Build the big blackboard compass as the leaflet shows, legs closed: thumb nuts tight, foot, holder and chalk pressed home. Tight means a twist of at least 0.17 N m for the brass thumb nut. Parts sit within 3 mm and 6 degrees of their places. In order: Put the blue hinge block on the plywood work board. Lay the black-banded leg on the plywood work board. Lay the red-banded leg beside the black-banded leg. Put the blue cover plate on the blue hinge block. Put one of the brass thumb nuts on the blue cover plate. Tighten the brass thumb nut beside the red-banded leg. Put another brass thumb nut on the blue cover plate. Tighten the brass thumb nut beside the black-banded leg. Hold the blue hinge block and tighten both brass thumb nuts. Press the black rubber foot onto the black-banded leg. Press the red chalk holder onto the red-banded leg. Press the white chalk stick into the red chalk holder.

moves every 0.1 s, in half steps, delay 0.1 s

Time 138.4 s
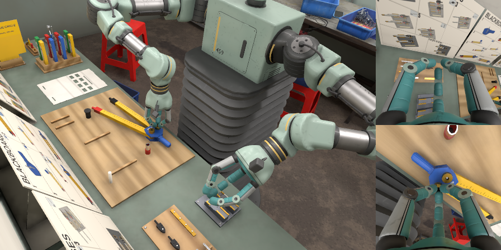C542 R492681452500600500430500571006t500489646i510506647m492506646e441598493 L529637347425557466434429525013t500514647i512493647m488493647e643607371

R502506501498646499500m494498502
R502506501500646500500
R499506502500646500500m493497503
R499506502500646500500
R499506502499646502500m492498503
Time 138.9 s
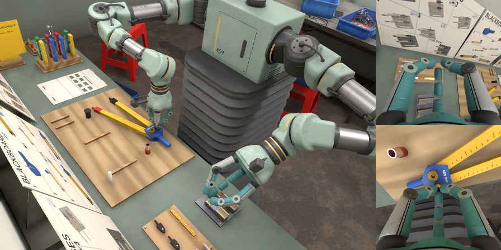C542 R492681452500600500515500599006t500489647i510506647m492506646e440608496 L529637347425557466434429525013t500514647i512493647m488493647e643607371

R499506502499646502500
R499506502499648502500m492498503
R499506502500648500500
R499506502500648500500t500499500
R498506503500646500500t500499500m491499504
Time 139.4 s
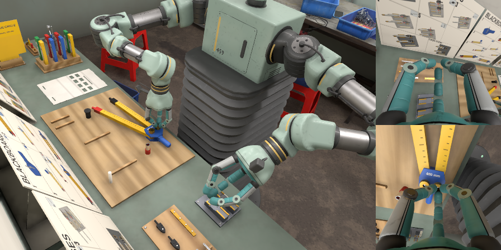C542 R492681452500600500592500538006t500488647i510506647m491505646e440619499 L529637347425557466434429525013t500514647i512493647m488493647e643607371

R496506502500646500500t500501500
R496506502500646500500t500501500
R496508502500648500500
R498508503502642501500m491500504
R497508505502606501500
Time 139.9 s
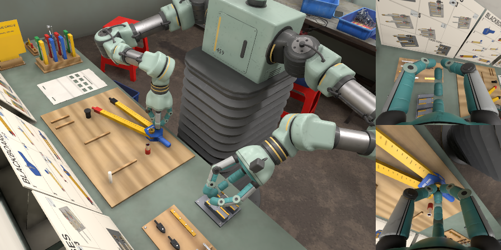C542 R492681451500600499581499441006t500488647i510506647m491505646e443631501 L529637347425557466434429525013t500514647i512493647m488493647e643607371

R498508506502562501500m490501504
hold
hold
hold
R497500505m490502504
R498494503503494499500
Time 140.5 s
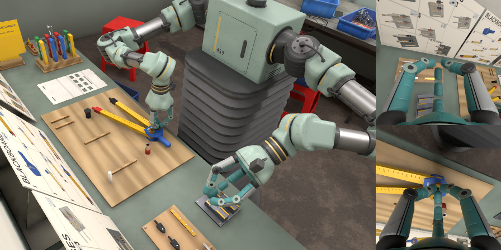C542 R492681451500600499555499416006t500488647i510506647m491505646e445636502 L529637347425557466434429525013t500514647i512493647m488493647e643607371

R498492503503456499500
R499494502500412500500
R501494503500376500500m503500498
R501496503500362500500m506500497
R501496503500358500500m507500497
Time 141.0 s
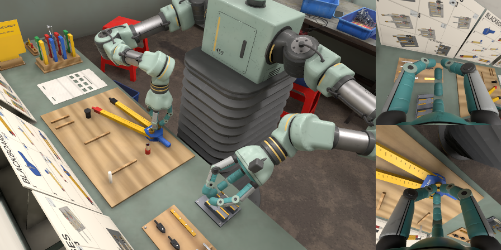C542 R492680451500600500588500452010t500489647i510506647m484506649e442628500 L529637347425557466434429525013t500514647i512493647m488493647e643607371

R501498503500358500500
R501498503500358500500
R501498503500358500500
R501498503500358500500
R501498503500358500500
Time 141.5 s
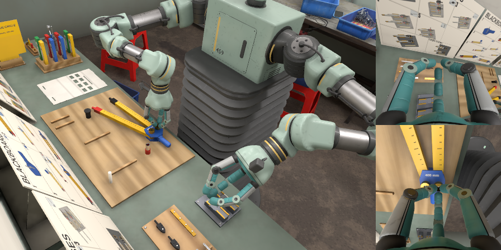C542 R492680451500600500587500550007t500489647i510506647m489506647e440617498 L529637347425557466434429525013t500514647i512493647m488493647e643607371

R501498503500358500500
R499496502500356500500
R499496502500356500500
R499498502500356500500
R500498504500358500500
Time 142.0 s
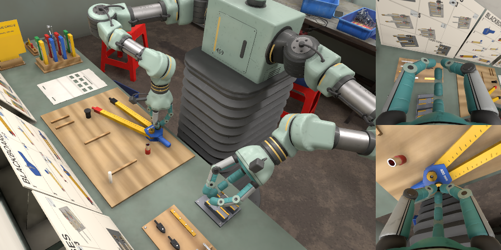C542 R492680451500600500501500600007t500489647i510506647m489506647e440605495 L529637347425557466434429525013t500514647i512493647m488493647e643607371

R501498503500358500500
R501496503500358500500
R501498503500358500500
R501498503500358500500
R500498504500358500500
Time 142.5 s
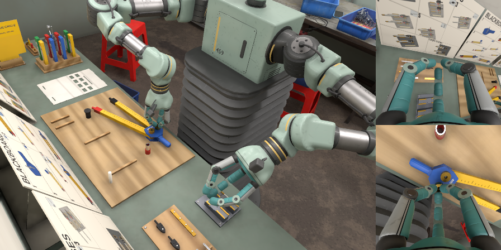C542 R492680451500600500421500562007t500489647i510506647m489506647e441597493 L529637347425557466434429525013t500514647i512493647m488493647e643607371

R501498503500356500500e516446479
R501498503500356500500
R501498503500356500500
R501498503500358500500
R500498504500358500500
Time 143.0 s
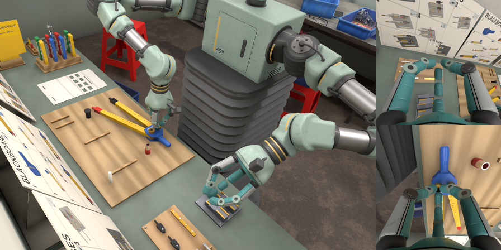C542 R492680451500600500407500464007t500489647i510506647m489506647e444586489 L529637347425557466434429525013t500514647i512493647m488493647e643607371

R501498503500358500500
R499498502500358500500
R501498503500364500500
R500504504500402500500
R500510504500454500500
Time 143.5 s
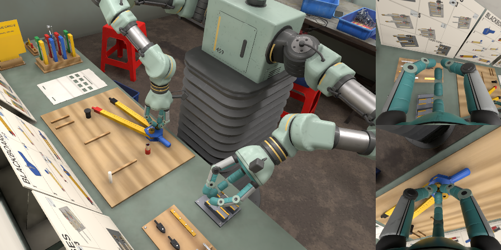C542 R492680451500600500491500400007t500489647i510506647m489506647e449576484 L529637347425557466434429525013t500514647i512493647m488493647e643607371

R498512506500530500500
R500508504500588500500
R501506506500628500500
R501506506501644498500
R501506506501648498500
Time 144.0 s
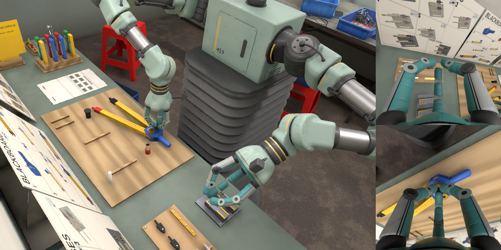C542 R492681451500600499467499406006t500489647i510506647m491507646e447580485 L529637347425557466434429525013t500514647i512493647m488493647e643607371

R501506506501648498500m498499502
R503506507500648500500m498498502
R504506505498648499500
R504506505498648499500m497498502
R502506504498648499500
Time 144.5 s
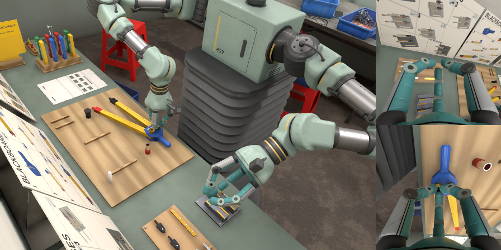C542 R491681452499600500402499481006t500489647i510506647m492507646e443590490 L529637347425557466434429525013t500514647i512493647m488493647e643607371

R502506504498648499500m496497502
R502506501498650499500e489554517
R502506501498650499500m495497502
R502506501498648499500i500499499
R502506501498648499500m494497502
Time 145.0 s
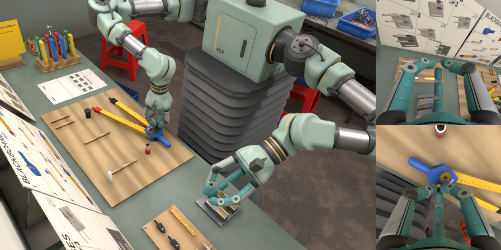C542 R492681452500600500443500582006t500489647i510506647m492506646e440602495 L529637347425557466434429525013t500514647i512493647m488493647e643607371

R500506500498648499500
R500506500500648500500m494498503
R500506500500648500500i499499500m493498503
R499506502499648502500
R499506502499650502500
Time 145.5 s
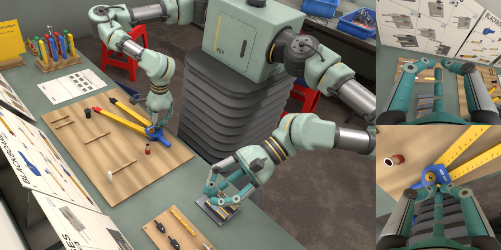C542 R492681452501600500532500595006t500489647i511506646m492506646e440611497 L529637347425557466434429525013t500514647i512493647m488493647e643607371

R499506502499650502500i499500500m492498503
R497506501500650500500
R496506502500648500500
R496506502500648500500m492499503
R498506503500650500500
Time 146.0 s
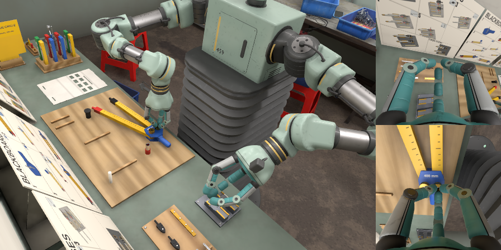C542 R492681451500600500598500520006t500489647i510506647m491505646e441623500 L529637347425557466434429525013t500514647i512493647m488493647e643607371

R498506503502650501500m492499503e513546506
R498506503502650501500
R497506505502642501500m492499503
R497508505500602500500
R498506506500558500500m492500503
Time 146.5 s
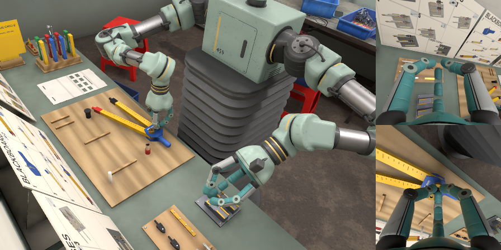C542 R492681451500600499567500426006t500489647i510506647m491505646e444633501 L529637347425557466434429525013t500514647i512493647m488493647e643607371

hold
R498506506m491500504
hold
hold
R500500504
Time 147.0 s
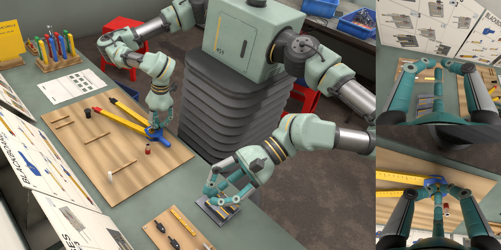C542 R492681451500600499547499412006t500489647i510506647m491505646e445636502 L529637347425557466434429525013t500514647i512493647m488493647e643607371

R498494503503494499500
R498492503503456499500m491501503
R498494503502410501500
R501496503500374500500m503501499
R501496503500360500500m506500498
R501498503500356500500m507500498
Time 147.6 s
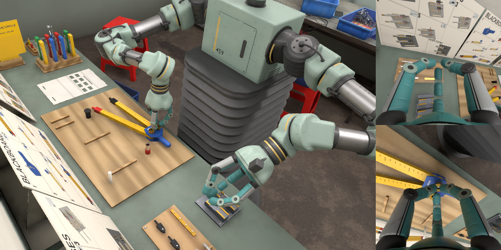C542 R492681451500600500578500437011t500489647i510506647m483505649e443630501 L529637347425557466434429525013t500514647i512493647m488493647e643607371

R501496503500356500500m504500498
R501498503500356500500
R501498503500356500500
R501498503500354500500
R501498503500354500500
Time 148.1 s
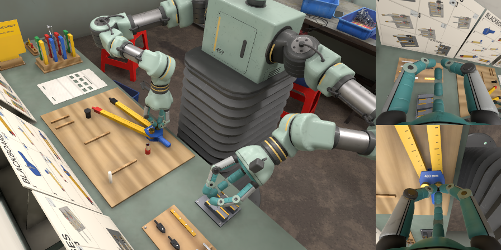C542 R492681451500600500590500544007t500489647i510506647m490506647e440616498 L529637347425557466434429525013t500514647i512493647m488493647e643607371

R501496503500354500500
R501498503500356500500
R501498503500356500500
R501498503500356500500
R499496502500356500500
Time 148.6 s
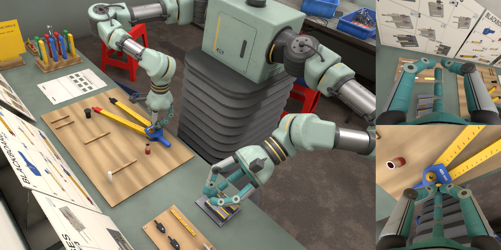C542 R492681451500600500517500599007t500489647i510506647m490506647e440607496 L529637347425557466434429525013t500514647i512493647m488493647e643607371

R499496502500354500500
R499498502500354500500
R501498503500354500500
R501498503500356500500
R501496503500356500500
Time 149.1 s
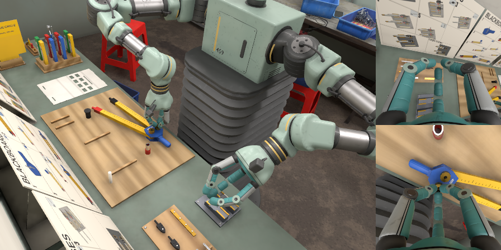C542 R492681451500600500423500564007t500489647i510506647m490506647e441596493 L529637347425557466434429525013t500514647i512493647m488493647e643607371

R501498503500356500500
R500498504500356500500e517446480
R501498503500354500500
R501496503500354500500
R501498503500354500500
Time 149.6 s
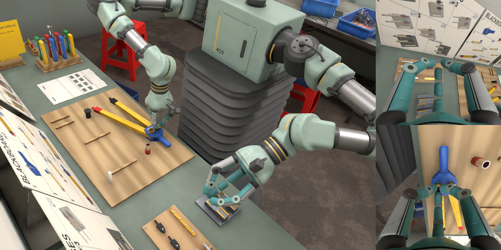C542 R492681451500600500406500466007t500489647i510506647m490506647e444586488 L529637347425557466434429525013t500514647i512493647m488493647e643607371

R501498503500356500500
R501498503500356500500
R501498503500362500500
R500506504500400500500
R498512506500454500500
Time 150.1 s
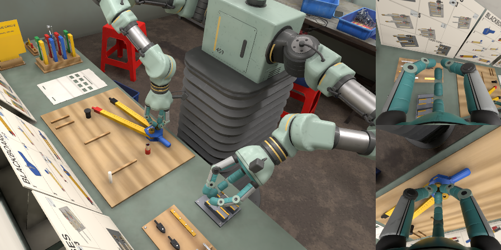C542 R492681451500600500481500402007t500489647i510506647m490506647e449577484 L529637347425557466434429525013t500514647i512493647m488493647e643607371

R500512504500528500500
R500508504500588500500
R501506506500626500500
R501506506501642498500
R501506506501646498500
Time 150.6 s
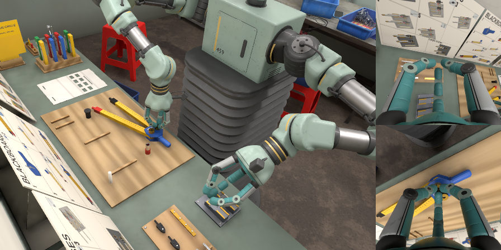C542 R492682451500600499467499405006t500489647i510505647m491506646e448579485 L529637347425557466434429525013t500514647i512493647m488493647e643607371

R500506504501646498500m499500502
R501506506500646500500m498500502
R501506506500646500500
R501506506498646499500
R502506504498646499500i498501499m497500502
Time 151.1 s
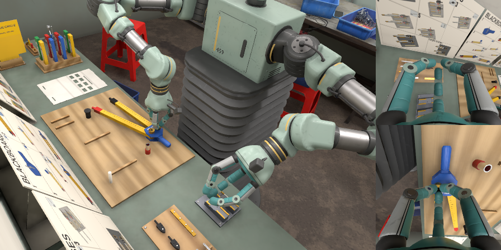C542 R492682451499600500401499489006t500489647i511506647m491506646e443591490 L529637347425557466434429525013t500514647i512493647m488493647e643607371

R502508504498646499500
R502508504498646499500
R501508503498648499500m496500503e492556516
R501506503498648499500i498499499
R501506503500646500500i497499499m495500503
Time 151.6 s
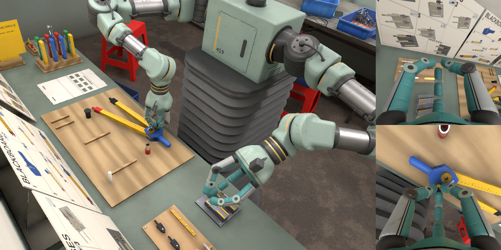C542 R492682452500600500439500579006t500489647i511507647m492506646e440601494 L529637347425557466434429525013t500514647i512493647m488493647e643607371

R499508502500646500500m494500503
R499508502500646500500
R499508502498646499500
R499508502498646499500i497498498m493500503
R499508502500646500500
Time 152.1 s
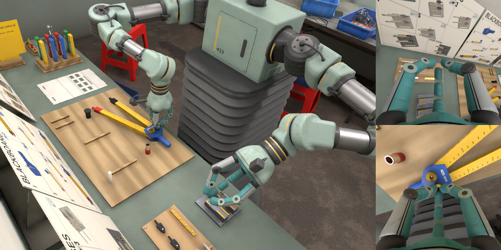C542 R492682452500600500527500596006t500489647i510507647m492505646e440610497 L529637347425557466434429525013t500514647i512493647m488493647e643607371

R499508502500648500500m493501504
R499506502502648501500m492501504
R498508503499648502500
R498508503502646501500
R498508503500646500500i497498499m491502504
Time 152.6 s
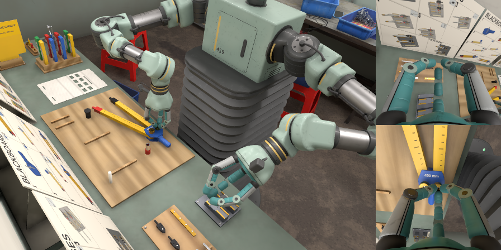C542 R492682451501600500596500527006t500489647i510506646m492505646e441622500 L529637347425557466434429525013t500514647i512493647m488493647e643607371

R498508503502648501500e512550507
R498508503502648501500m491502504e511542505
R498508503502640501500m491502504
R497508505500602500500m491502504
hold
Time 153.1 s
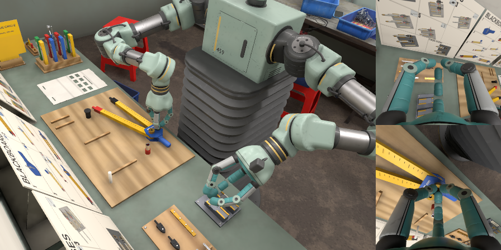C542 R492682451500600499567500426006t500489647i510506647m491505646e444633501 L529637347425557466434429525013t500514647i512493647m488493647e643607371

Rm490503504
hold
hold
R498500503
R498492503503498499500i498498499m490503505
R499492502503466499500
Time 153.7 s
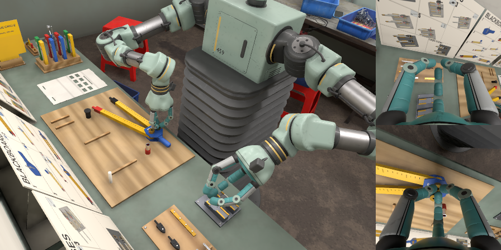C542 R492682451500600499555499417006t500489647i509506647m491505646e444634502 L529637347425557466434429525013t500514647i512493647m488493647e643607371

R499494502502430501500i499499499m491503504
R499496502500398500500i501501501m501501500
R501496503500388500500i502501501m503501499
R501496503500384500500i502501501m506499497
R501498503500390500500m505498497
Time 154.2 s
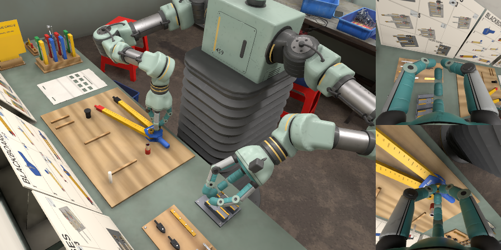C542 R492681451500600500591500459009t500489647i509505646m485507649e442626500 L529637347425557466434429525013t500514647i512493647m488493647e643607371

R500506504500420500500
R498512506500464500500m502499499
R498512506500528500500
R500510507500578500500
R500508507500612500500
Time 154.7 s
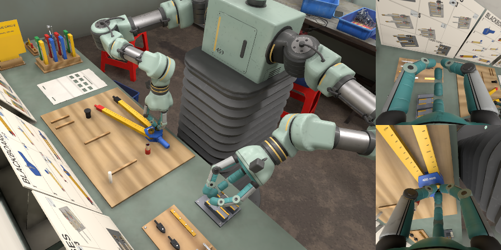C542 R492682451500600500600500497007t500489647i510506647m490506646e441623500 L529637347425557466434429525013t500514647i512493647m488493647e643607371

R498508506500626500500
R498506506501630498500
R498506506501624498500
R498506506503590499500m497497502
R498506506503552499500m496496502
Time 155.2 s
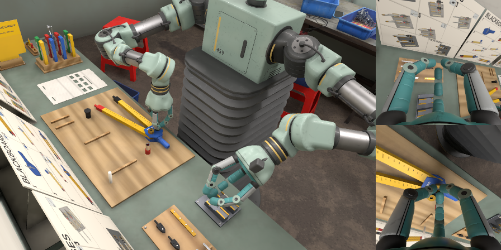C542 R492682451500600499565499424006t500489647i510506647m493508645e443633502 L529637347425557466434429525013t500514647i512493647m488493647e643607371

Rt500499500
Rm494496502
Rm494495503
R499506509502502501500m493495503
Rm492495503
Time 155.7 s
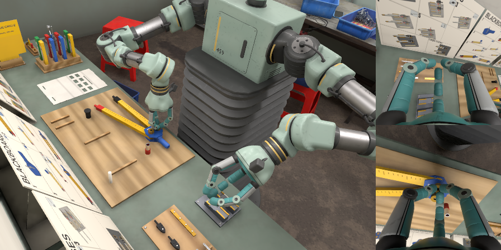C542 R492682451500600499547499412006t500488647i510506647m494508646e444635502 L529637347425557466434429525013t500514647i512493647m488493647e643607371

Rm491494503
hold
Rm490494503
Rm490494503
Rm489493502
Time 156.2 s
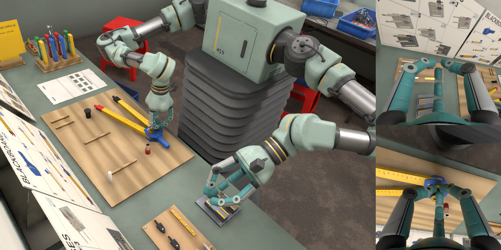C542 R492682451500600499548499412006t500488647i510506647m493507646e444635502 L529637347425557466434429525013t500514647i512493647m488493647e643607371

hold
hold
Rm489494503
hold
hold
